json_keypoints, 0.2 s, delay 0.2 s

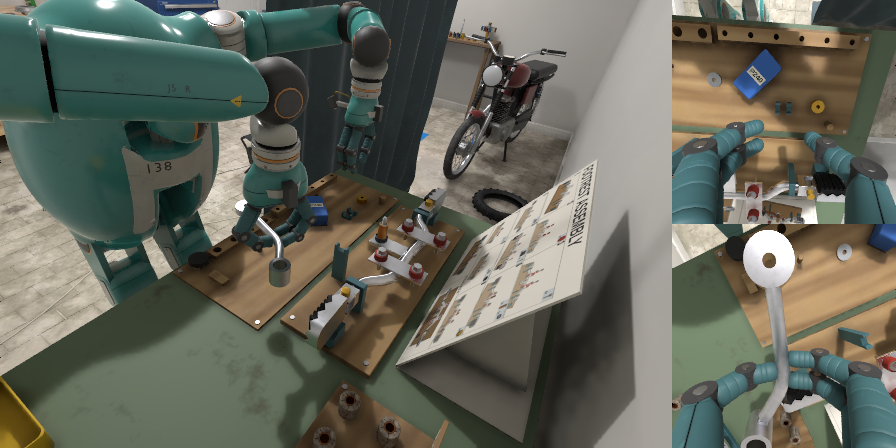R 468 -72 992, -6 6 -100, 35 93 4, 6, tips 0 -13 129, 12 10 130, -12 9 130. L 411 264 993, 1 0 -100, -1 100 0, 43, tips 0 31 145, 12 -30 146, -12 -30 146. Base. Camera 762 -406 1346, -41 71 -57, 83 55 9
{"right": {"points": [475.9, -80.0, 1111.2, 463.6, -84.3, 991.2, 472.7, -60.3, 992.2], "thumb": [0.0, -13.0, 128.7], "index": [11.5, 10.4, 129.9], "middle": [-11.5, 9.3, 129.8]}, "left": {"points": [409.7, 264.2, 1113.4, 410.2, 295.6, 993.3, 411.0, 232.3, 993.4], "thumb": [0.0, 30.7, 145.4], "index": [11.5, -29.6, 146.1], "middle": [-11.5, -29.8, 146.4]}, "base": [0.0, 0.0, 0.000]}

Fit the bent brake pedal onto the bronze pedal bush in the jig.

{"right": {"points": [496.2, -23.7, 1111.5, 486.2, -30.7, 991.7, 481.0, -11.4, 992.6], "thumb": [0.0, 7.5, 114.2], "index": [11.5, -7.4, 118.4], "middle": [-11.5, -7.6, 118.5]}, "left": {"points": [409.7, 263.9, 1113.0, 410.0, 295.2, 992.9, 410.8, 232.1, 993.1], "thumb": [0.0, 30.5, 145.0], "index": [11.5, -29.7, 146.0], "middle": [-11.5, -30.0, 146.4]}}
